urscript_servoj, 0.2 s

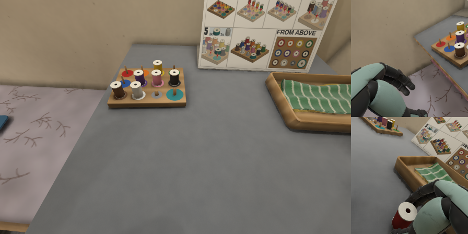R joints 119 137 -101 108 162 -77 -13, 410 -459 31, -16 34 -93, 90 44 0, 44, tips 13 11 105, 18 67 105, 4 68 105. L joints 116 129 -71 122 135 -73 52, 477 366 142, 0 -32 -95, -100 -3 1, 36, tips 13 -15 104, 18 -64 105, 3 -64 105. Torso joints 52. Base. Head 0 28. Camera 303 0 314, 60 0 -80, 0 -100 0
servoj([2.0759, 2.3876, -1.7711, 1.8780, 2.8276, -1.3516, -0.2261]) # right
rq_move(116) # right
set_thumb([0.013, 0.011, 0.105]) # right
set_index([0.018, 0.067, 0.105]) # right
set_middle([0.004, 0.068, 0.105]) # right
servoj([2.0255, 2.2489, -1.2368, 2.1331, 2.3543, -1.2698, 0.9108]) # left
rq_move(140) # left
set_thumb([0.013, -0.015, 0.104]) # left
set_index([0.018, -0.064, 0.105]) # left
set_middle([0.003, -0.064, 0.105]) # left
set_torso([0.052])
set_base([0.000, 0.000, 0.0000])
set_head([-0.0003, 0.4888])

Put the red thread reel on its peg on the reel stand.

servoj([2.0757, 2.3874, -1.7735, 1.8776, 2.8268, -1.3494, -0.2286]) # right
set_index([0.018, 0.068, 0.105]) # right
rq_move(139) # left
set_thumb([0.013, -0.016, 0.105]) # left
set_base([0.000, 0.000, 0.0003])
